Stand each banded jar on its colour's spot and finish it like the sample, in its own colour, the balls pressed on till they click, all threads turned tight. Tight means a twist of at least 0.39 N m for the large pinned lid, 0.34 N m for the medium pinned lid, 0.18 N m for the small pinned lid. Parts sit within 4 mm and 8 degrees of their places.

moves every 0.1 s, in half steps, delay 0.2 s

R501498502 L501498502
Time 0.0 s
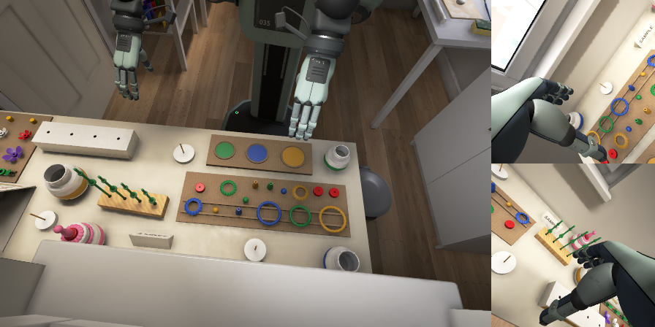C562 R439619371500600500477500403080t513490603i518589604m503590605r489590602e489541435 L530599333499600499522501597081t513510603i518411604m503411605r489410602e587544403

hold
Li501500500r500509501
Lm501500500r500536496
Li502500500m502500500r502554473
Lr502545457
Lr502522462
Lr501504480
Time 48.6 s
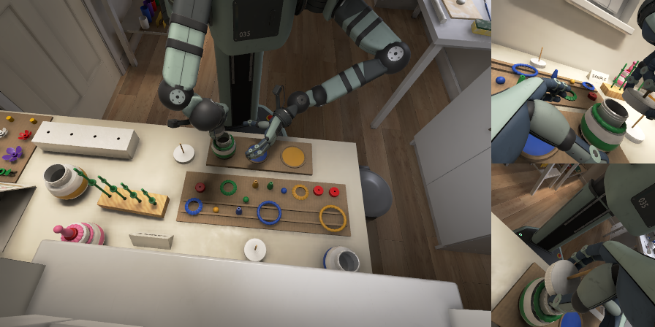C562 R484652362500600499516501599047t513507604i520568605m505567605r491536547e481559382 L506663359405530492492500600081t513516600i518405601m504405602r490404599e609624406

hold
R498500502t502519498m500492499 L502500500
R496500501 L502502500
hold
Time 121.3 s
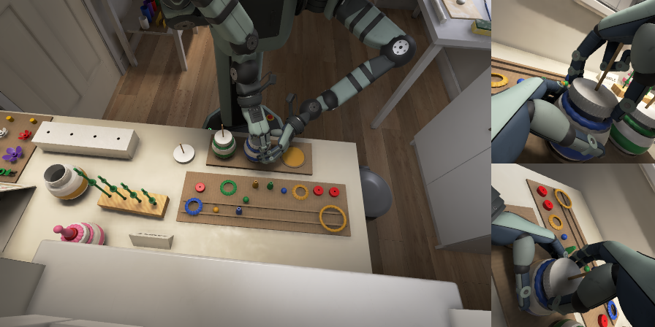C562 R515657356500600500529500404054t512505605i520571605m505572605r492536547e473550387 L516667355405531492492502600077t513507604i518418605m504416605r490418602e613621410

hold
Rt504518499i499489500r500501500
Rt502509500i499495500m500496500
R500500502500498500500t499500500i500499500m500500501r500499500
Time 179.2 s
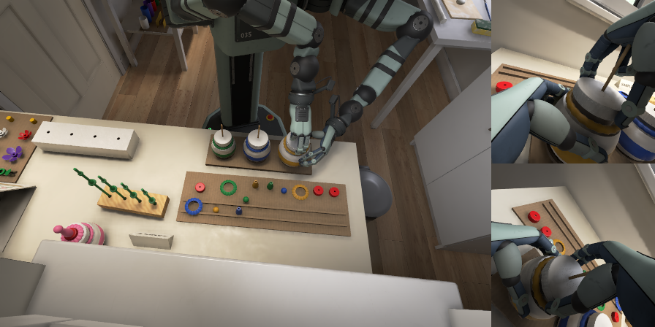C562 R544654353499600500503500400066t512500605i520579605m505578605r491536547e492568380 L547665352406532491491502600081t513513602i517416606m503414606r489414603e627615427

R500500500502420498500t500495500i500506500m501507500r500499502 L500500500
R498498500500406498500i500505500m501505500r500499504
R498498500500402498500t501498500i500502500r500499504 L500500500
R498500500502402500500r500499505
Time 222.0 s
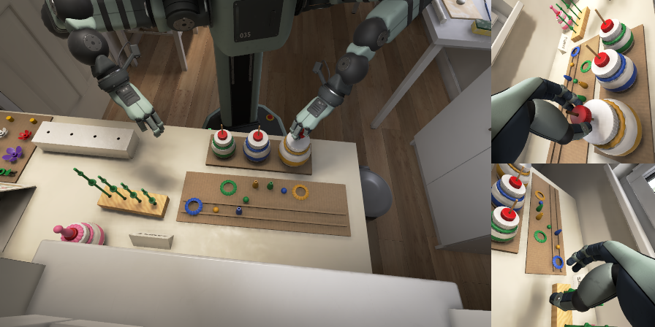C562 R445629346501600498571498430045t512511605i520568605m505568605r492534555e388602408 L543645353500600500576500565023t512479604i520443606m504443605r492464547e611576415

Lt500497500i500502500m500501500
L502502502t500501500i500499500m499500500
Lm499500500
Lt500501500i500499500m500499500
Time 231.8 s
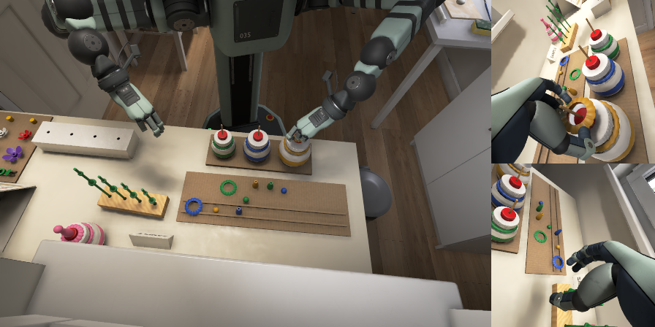C562 R445629346501600498571498430045t512511605i520568605m505568605r492534555e388602408 L543649353491599513584501554028t513489591i513433592m505462553r492464547e610582411

L502510502t500498500i500502500m500500499
L499500504500498498500t500501500i500499500m500500501
L500494502m500500501
L500490502500500498500t499501500i500498500
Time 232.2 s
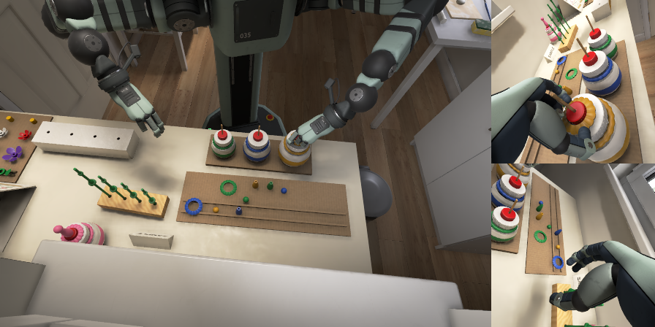C562 R445629346501600499571499430045t512511605i520568605m505568605r492534555e388602408 L544653352486597518584502554029t513489591i513433592m505462553r492464547e611585410

L502490502t500503500i500497500m500500502r500501502
L502492502t500506504i500494504m500501504r500501504
Lt500505504m500501506r500502505
Lm500501506r500501505
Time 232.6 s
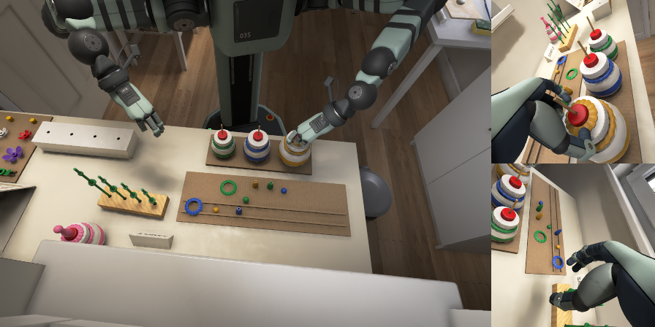C562 R445629346501600498571498430045t512511605i520568605m505568605r492534555e388602408 L543651352487598518584501555031t513490591i513431592m505462554r492464547e610584410

Lr500501504
Lm500500503
L502492502r500500502
L502464502r500500501
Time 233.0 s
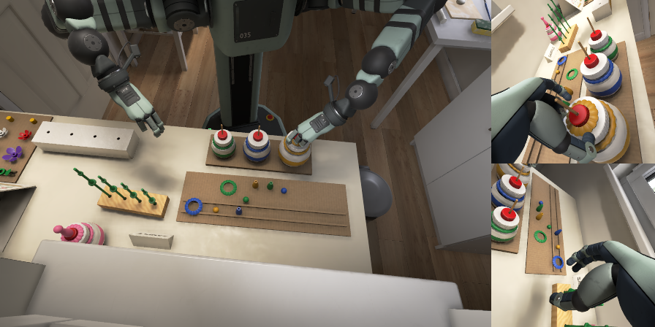C562 R445629346501600498571499430045t512511605i520568605m505568605r492534555e388602408 L543651352487598518584501555038t513495595i513426596m505464561r492466553e610583410

L500434500t500501502i500499502
L487420493
L469424485500498498500t500501501
L443464471498492498500
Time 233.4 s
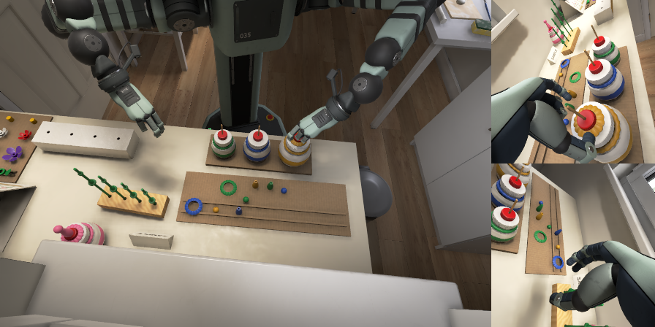C562 R445629346501600499571499430045t512511605i520568605m505568605r492534555e388602408 L543643352487598518584501555038t513495596i513425596m505464562r492466555e610580412

L423508460497486497500e448510449
L419542458497482497500e443526442
L425558461496482499500
L428566464494484499500
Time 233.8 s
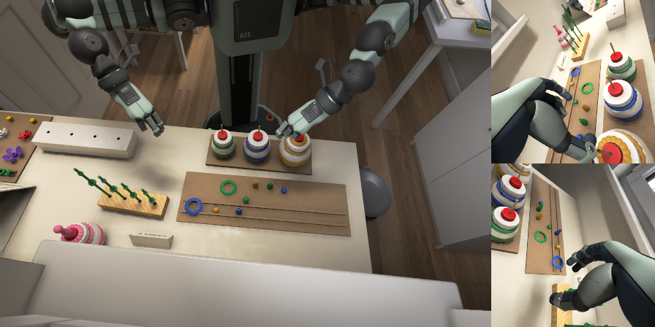C562 R445629346501600498571498430045t512511605i520568605m505568605r492534555e388602408 L531635346488598517580500560039t513496597i513425598m505464562r492466555e600576406

L432570466495484497500
L432572466497482497500
L432570464497482497500
L430568464495484497500
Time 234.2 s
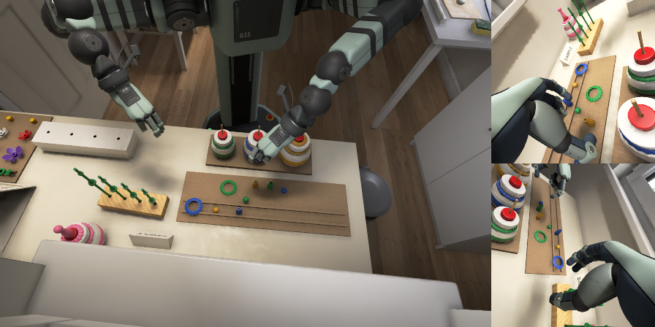C562 R445629346501600498571499430045t512511605i520568605m505568605r492534555e388602408 L515650337488598513572500569039t513496597i513425598m505464562r492466555e587583395

L432562464495484497500
L439542468497488497500
L452522475
L476510489
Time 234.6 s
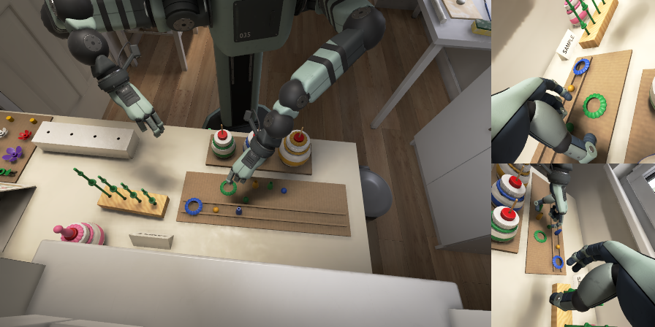C562 R445629346501600498571499430045t512511605i520568605m505568605r492534555e388602408 L499665328489599509563500578039t513496597i513425598m505464562r492466555e569592387

hold
hold
L502498502
L500500502
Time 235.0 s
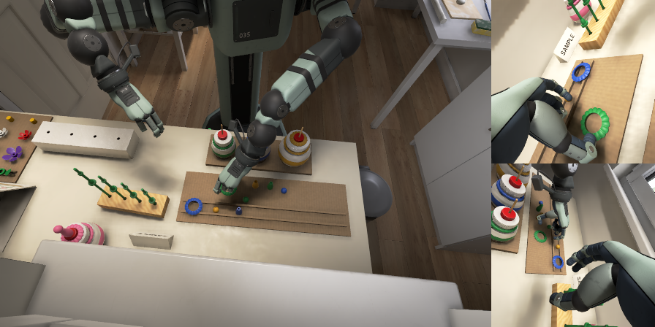C562 R445629346501600498571498430045t512511605i520568605m505568605r492534555e388602408 L492668324490599509561500579039t513496597i513425598m505464562r492466555e560596386

L502516502498498502500
L503534503
L503540503e499538496
L502536502e497534497
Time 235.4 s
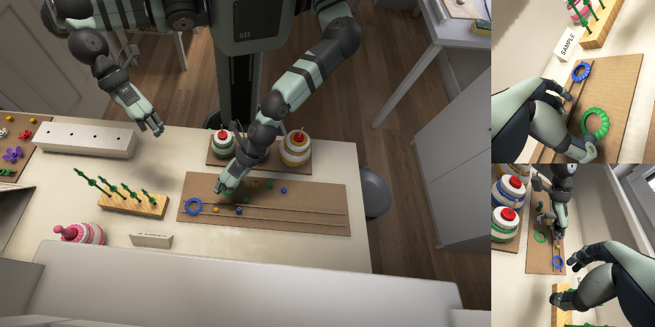C562 R445629346501600498571498430045t512511605i520568605m505568605r492534555e388602408 L492670324489599508560501580039t513496597i513425598m505464562r492466555e560597386

L503528503
L501520504t500498498i500502498
L501510504t500495494i500505494
L502506502
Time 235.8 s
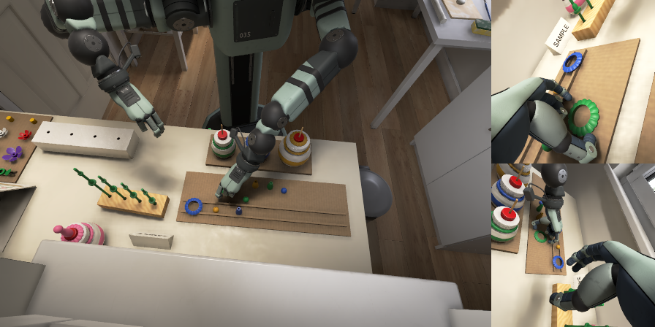C562 R445629346501600499571499430045t512511605i520568605m505568605r492534555e388602408 L493678324489599507560501580039t513496597i513425598m505464562r492466555e560603386

Lt500496496i500505496
L502502502t500495498i500505498
Lt500495499
Lt500497500i500501500
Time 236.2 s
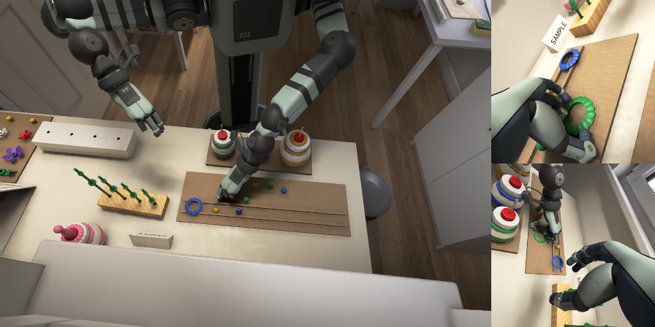C562 R445629346501600498571498430045t512511605i520568605m505568605r492534555e388602408 L492680324489599507560501580032t513491591i513430592m505464562r492466555e560604386

Li500503500
Lt500496500i501506499m500500498r500500498
Lt500497500m500500497
Lt500496499r500500497
Lt500495499i501507499m500500497
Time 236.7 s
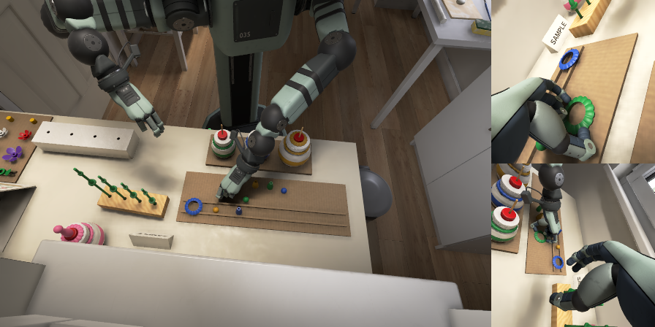C562 R445629346501600498571498430045t512511605i520568605m505568605r492534555e388602408 L492680324489599507560501580029t513489591i513432592m505464561r492466554e560604386

L502498502t500494499m500500497r500500498
L500496502t500494499i501508498r500500498
L500492502t500493499i501509498m500500497r500500498
L502488502
L502484502m500500498r500500498
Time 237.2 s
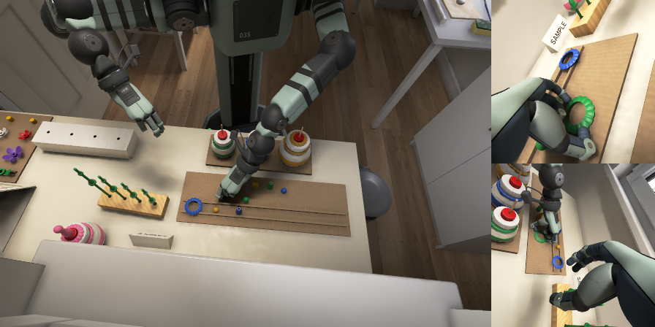C562 R445629346501600498571499430045t512511605i520568605m505568605r492534555e388602408 L492680324489599507560501580028t513489591i513432592m505463557r492466551e560604386

L501478504m500500498
L499458512500502500500
L500436520500504500500m500499498r500499498
L499420533500508500500
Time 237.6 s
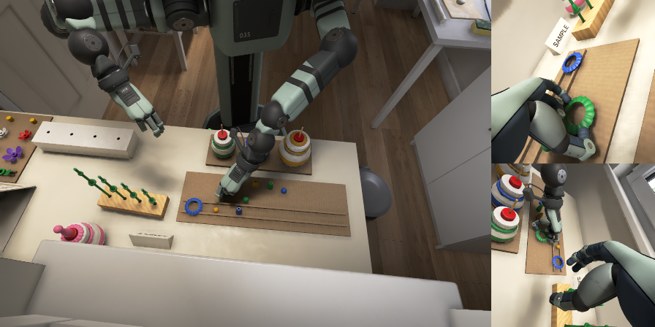C562 R445629346501600498571499430045t512511605i520568605m505568605r492534555e388602408 L492677325489599507560501580028t513489591i513432592m505463555r492466549e560602386

L497414542500512500500
L495414550500512500500
L494418556500512500500r500499500e525450518
L492424562500514500500
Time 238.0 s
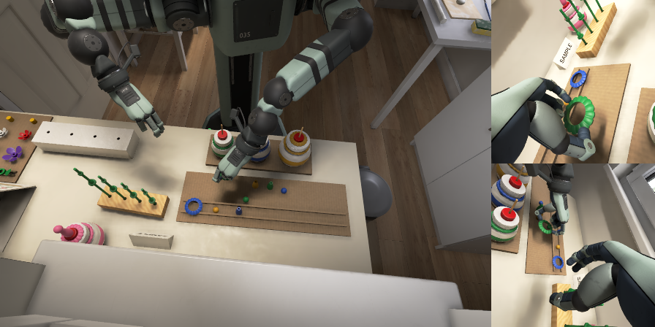C562 R445629346501600498571499430045t512511605i520568605m505568605r492534555e388602408 L492660331489599508565501576029t513489591i513432592m505462553r492465547e565590388

L493430568500512500500
L490444580500512500500
L490470584500512500500
L494516562
